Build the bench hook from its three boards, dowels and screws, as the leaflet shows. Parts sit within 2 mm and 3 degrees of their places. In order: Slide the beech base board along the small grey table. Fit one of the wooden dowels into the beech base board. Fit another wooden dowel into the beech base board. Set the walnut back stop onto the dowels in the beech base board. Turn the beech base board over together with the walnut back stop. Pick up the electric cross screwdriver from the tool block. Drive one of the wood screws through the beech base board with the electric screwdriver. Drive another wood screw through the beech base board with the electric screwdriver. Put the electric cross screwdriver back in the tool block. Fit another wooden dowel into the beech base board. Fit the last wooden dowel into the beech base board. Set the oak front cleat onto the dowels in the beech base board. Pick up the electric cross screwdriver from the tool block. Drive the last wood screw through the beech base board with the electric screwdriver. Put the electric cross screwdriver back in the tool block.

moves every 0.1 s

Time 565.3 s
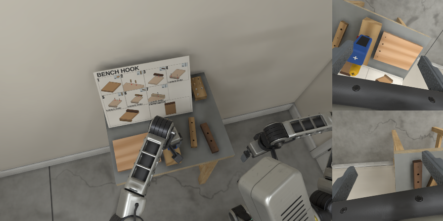C563 R585765335500600500408500461110e655715348 L492742330500600500408500461110e470699263

hold
R500498500 L500498500
R500491500e500491500 L500491500e500491500
R500483500e500482500 L500483500e500482500
R500477500e500478500 L500477500e500478500
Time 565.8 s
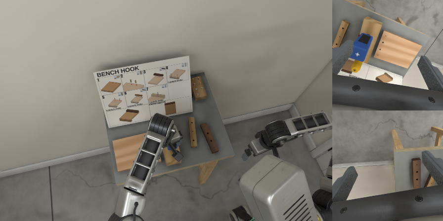C563 R585760335500600500408500461110e655711348 L492737330500600500408500461110e470695263

R500474500e500477499 L500474500e501478500
R500477500e500479500 L500477500e501479500
R500479500e500480500 L500479500e500480500
R500480500e500480500 L500480500e500480500
R500481500e500480500 L500481500e500480500
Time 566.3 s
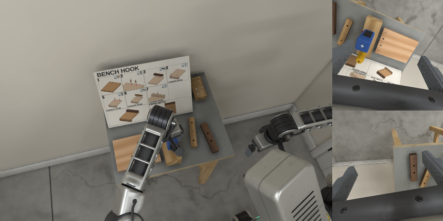C563 R585747335500600500408500461110e655699348 L492724330500600500408500461110e470684263

R500485500e500482501 L500485500e499481500
R500491500e500487501 L500492500e498487500
hold
hold
R500500500
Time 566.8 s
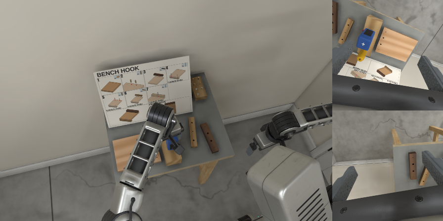C563 R585744335500600500408500461110e655694348 L492722330500600500408500461110e470678263

L500498500
hold
hold
R499500497498502501500
R497500494496504502500
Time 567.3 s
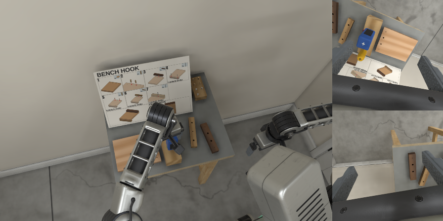C563 R584744334499600498407498463110e655694348 L492721330500600500408500461110e470678263

R496500490494507503500
R494500486491510504500e504499498
R492499482488513505500e506498497
R490496479486516506500e507500497
R488494476483519506500e508501497
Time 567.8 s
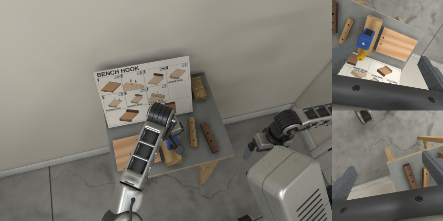C563 R580743324487597479402485488110e658694347 L492721330500600500408500461110e470678263

R485490474479522506500e508504498
R483486473476525506500e510504497
R481481473473528505500e511503496
R478475475469531503500e511504496
R476469479465534502500e512503494
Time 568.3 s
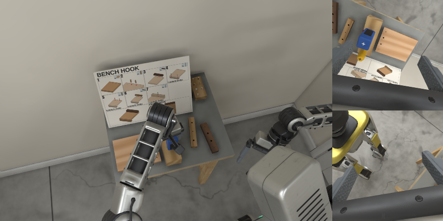C563 R569733310460575448413487548110e663695345 L492721330500600500408500461110e470678263

R475463485461535500500e513504494
R474459493457536498500e514504494
R474456503453537497500e513507494
R475454514449537495500e514508494
R478454526445536494500e514506493
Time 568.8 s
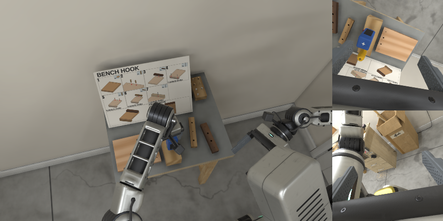C563 R555709311422528444464554576110e669698342 L492721330500600500408500461110e470678263

R482458538441536494500e514507492
R487465549438535494500e515507491
R494474559435534495500
R500485567434533497500
R507497570436533499500
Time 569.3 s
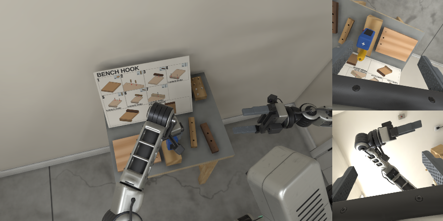C563 R551695342400496495497598481110e677701337 L492721330500600500408500461110e470678263

R512508570443533499500
R517517566452533498500
R523525562459533497500
R529532558464533495500e502501499
R535537554468532493500e500503501
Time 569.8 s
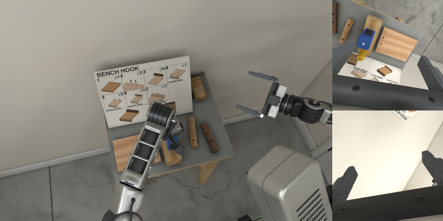C563 R563708376416521551467554423110e680701335 L492721330500600500408500461110e470678263

R539541546470530491500e498502502
R541542534471528489500e496500503
R541543522472525487500e497499503
R541541510473522487500e497501503
R540538500474519487500
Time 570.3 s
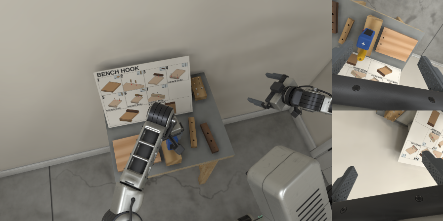C563 R586731390454566559437523425110e679702335 L492721330500600500408500461110e470678263

R538533492474517487500
R534528486475514487500
R531523481477511488500
R528518479479509489500
R525513478480508490500
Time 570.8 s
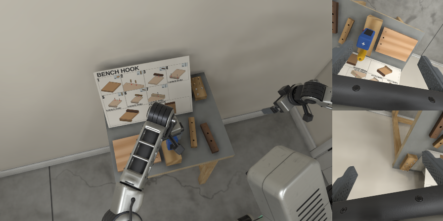C563 R604744380483594530424507435110e679702336 L492721330500600500408500461110e470678263

R521509479482506490500
R518506481484504491500e498502503
R515504482487503493500e498504503
R513502485489503494500
R510500488491502496500
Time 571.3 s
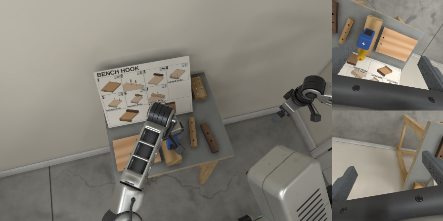C563 R613746371498600505420501440110e678703337 L492721330500600500408500461110e470678263

R507500491493501497500
R504500495496501498500
R502500498
hold
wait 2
L501500500
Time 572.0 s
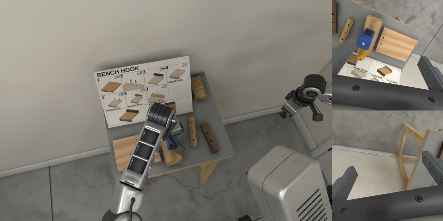C563 R614746369500600500419500441110e678703337 L492721330500600500408500461110e470678263

L503501501500500499500
L508502503501499496500
L514503504502499493500
L520503505502498491500e501500501
L526503506502497489500e502498502
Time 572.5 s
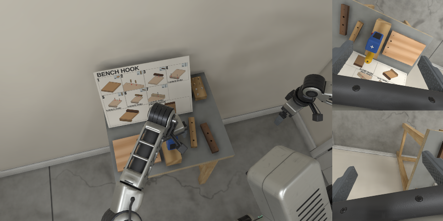C563 R614746369500600500419500441110e678703337 L498722332509600502409509459110e470679263

L532503508502497486500e501500503
L536502508502495484500e500502504
L540500509502493481500e500503504
L545496509501492478500e500503504
L548493510499490476500e500504505
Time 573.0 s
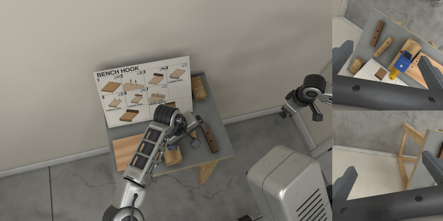C563 R614746369500600500419500441110e678703337 L519722337540591508422539450110e470679265

L550488511498488474500e500504506
L550484512496486472500e500504506
L548479513493483470500e500505506
L545475515490481468500e499506506
L540472518487479467500e499506507
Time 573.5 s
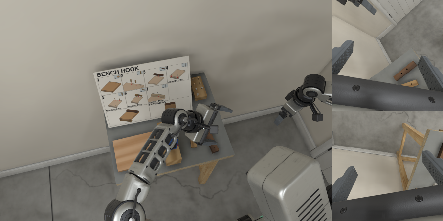C563 R614746369500600500419500441110e678703337 L546713344578560518469562428110e471681269

L534471522484477466500e500506507
L526473526480475466500e500506507
L517477530476474466500e500507508
L508483534473472467500e500508508
L500493536469471468500e500508508
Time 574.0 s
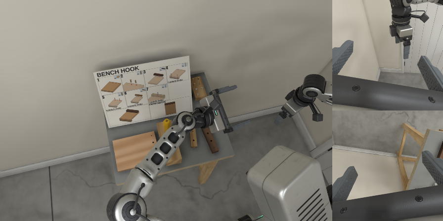C563 R614746369500600500419500441110e678703337 L558700359587519545540525412110e471684273

L492504536465470468500e501507508
L485515534461469468500
L479524532458467468500
L476529527456466467500
L475530521457466465500
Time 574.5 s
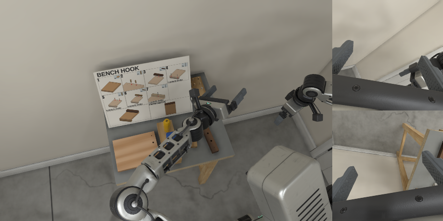C563 R614746369500600500419500441110e678703337 L549709376558521578568435466110e472688278

L476527514461467466500e502505507
L476526508464468467500e504501506
L479524502467468468500e504500505
L482526496469467470500
L484526491470467472500
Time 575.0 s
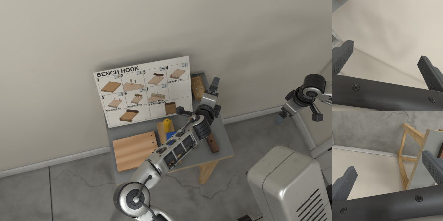C563 R614746369500600500419500441110e678703337 L537723380528550582509413549110e473690281

L485526487471467474500
L488525482472467476500
L491524478474468479500
L493522475475469482500e503503505
L494520473476469485500e502504505
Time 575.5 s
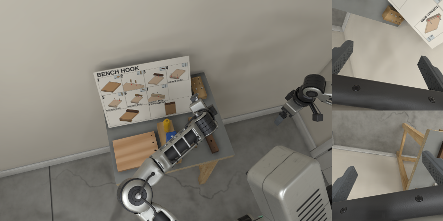C563 R614746369500600500419500441110e678703337 L531737369512579560439458567110e475691284

L496517472478471487500e503503505
L498513471479473490500e503502505
L498510471480474492500e503502505
L499508472482476494500e503501504
L499506474484479496500e502502503
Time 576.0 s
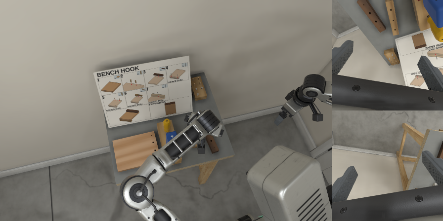C563 R614746369500600500419500441110e678703337 L530744353504595530407493535110e476693286

L499504475485481498500e502502503
L499503477487483499500e502502503
L500501480489486499500e502501503
L500500483490488500500e502501503
L499500486491490501500e502501503
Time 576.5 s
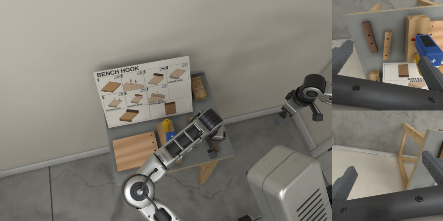C563 R614746369500600500419500441110e678703337 L530745341501600508400501505110e477693287

L500500489493493501500e501502502
L500500492496495500500
L500500496498497500500
L500499498
hold
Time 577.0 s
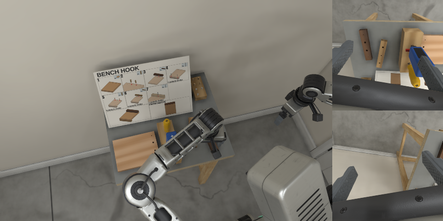C563 R614746369500600500419500441110e678703337 L530745337500600500400500497110e477694288

L500500500
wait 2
B500500503
B500500509
B500500518
B500500526
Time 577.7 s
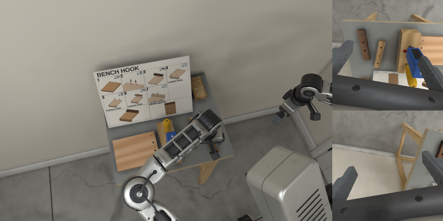C563 R611746369500600500421500439110e676703339 L527745336500600500400500494110e476694285

R499500500 L499500500 B500500534
B500500542
R499500500 B500500549
R499500500500499500500 B500500555
L500500499 B500500561
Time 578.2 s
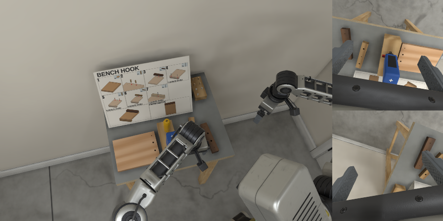C563 R590746372500600500433500426110e659703354 L513745325500600500403500477110e472694266

B500500567
B500500572
B500500575
R499500500 L499500500499499500500 B500500578
B500500580
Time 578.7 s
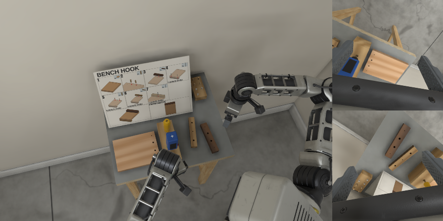C563 R556746369500600500456500410110e627703371 L495745303500600500413500451110e471694235

L500500500500500500500 B500500581
B500500581
B500500581
B500500579
B500500577
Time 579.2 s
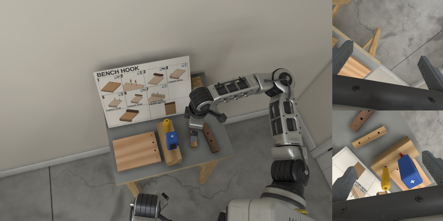C563 R520746355500600500486500401110e588703378 L483745273500600500432500427110e481694201

B500500574
B500500570
B500500565
R501500500 B500500559
B500500553
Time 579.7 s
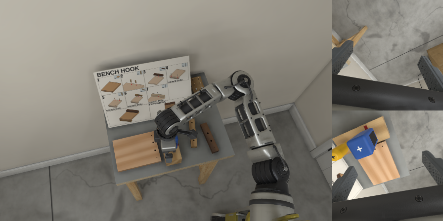C563 R495746335500600500512500401110e554703375 L480745246500600500453500411110e497694176

B500500547
B500500539
B500500531
R500500501 L500500501 B500500524
B500500516
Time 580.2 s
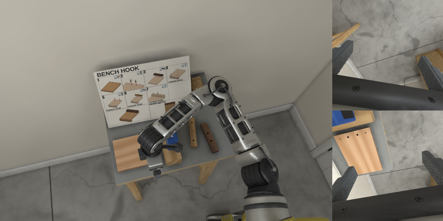C563 R484746322500600500526500403110e537703370 L482745232500600500466500406110e508694165

R501500501500501500500 L500500501
B501500497
B505500486
B509500475
R499500501 L499501501 B513500465
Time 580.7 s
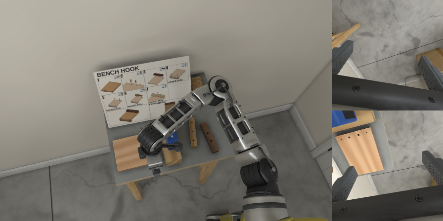C563 R485746325500600500522500402110e539703371 L479745235500600500464500407110e504694167

L500500501500501500500 B516499455
R500500501 L500500501 B519499446
B521499438
R500501501 B523499432
L500500501 B525498428
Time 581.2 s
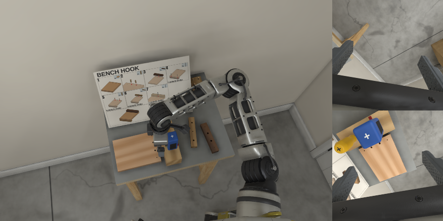C563 R492746345500600500501500400110e555703378 L468745258500600500444500417110e477694187

R501500501 B527498425
B527498423
B527498422
B526498424
B525498427
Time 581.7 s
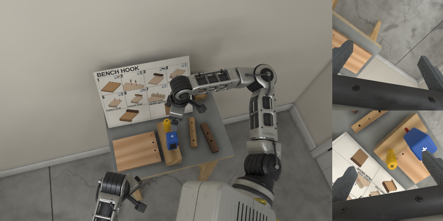C563 R510746369500600500472500404110e580703383 L461745293500600500422500437110e449694222

B524498432
B522499439
B519499447
R499500499 B515499456
L500500499 B512500465
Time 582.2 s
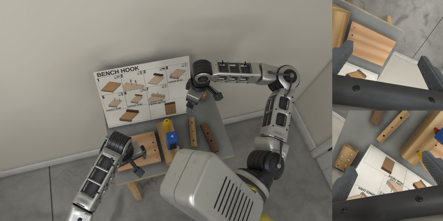C563 R527746384500600500451500413110e598703381 L463745321500600500410500456110e435694254

B508500475
B504500486
R499499499 L499500498
hold
hold
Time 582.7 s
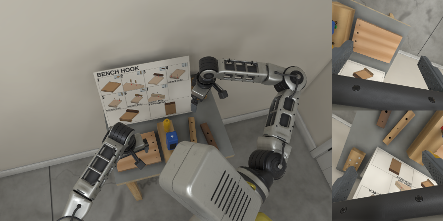C563 R531746386500600500447500415110e602703380 L464745326500600500408500460110e433694260

L501500501
hold
hold
hold
R509509516500495500483 L499521509500498500492
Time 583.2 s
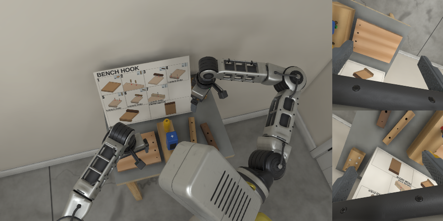C563 R531746386500600500447500415110e602703380 L464745326500600500408500460110e433694260

R519519532500491500466 L499542519500497500484
R523524539500490500500 L498551523500497500500
R522522539500489500483 L498550522500497500492
R521521537500489500500 L498549521500496500500e506522520
R521522537500489500483 L498549521500496500492e508522520
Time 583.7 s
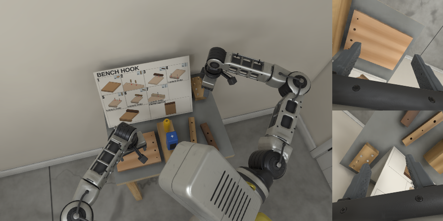C563 R542757405500600499464499407059e608710379 L463770337500600499411500454086e435706271

R517524538501489500500 L498549522501496500500e509526520
R513525537501489500491 L498549522501496500492e511527520
R506526535500489500500 L498549522501497500500
R500528534500489500493 L498546520500497501500
R493531533501489500500 L499528512
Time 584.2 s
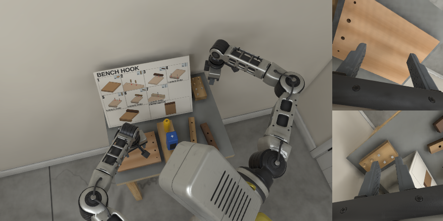C563 R547772425500600499484499401026e604713381 L462797349500600499414500449070e442722283

R488533532501489500492 L500509505501499500500
R485533531501489500500e462509511 L500500501
R485531529501489500500e460509509
R490520519501493500500
hold
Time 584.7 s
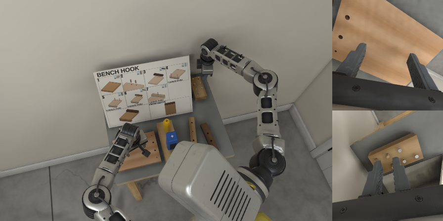C563 R542788441501600499503499400018e586717386 L462799350500600500415500448070e443723283

hold
hold
hold
hold
L500514500
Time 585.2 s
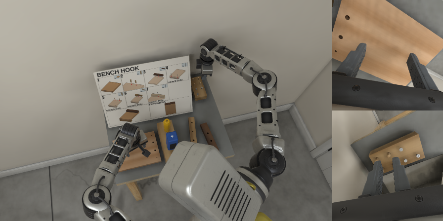C563 R541788441500600500503500400018e586717386 L462800350500600500415500448070e443723283

L500526500
L500526500
L498517501
L492508502
L485507505
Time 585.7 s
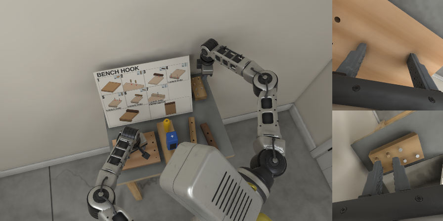C563 R542787441500600500503500400018e586717386 L460808350500600500415500448069e445729284

L481507506
L480507505
L481507504
L478507505
L480507505
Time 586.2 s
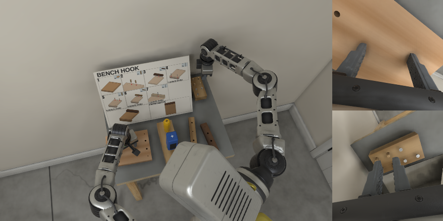C563 R541788441500600500503500400018e586717386 L450808354500600500415500448070e446731285

L483505504
L489497502e500496501
L495487501
L499478501
L501477500
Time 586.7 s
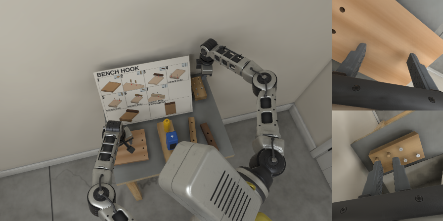C563 R541788441500600500503500400018e586717386 L446802355500600500415500448070e445728286

L500486500
hold
hold
R495519500
R491537500
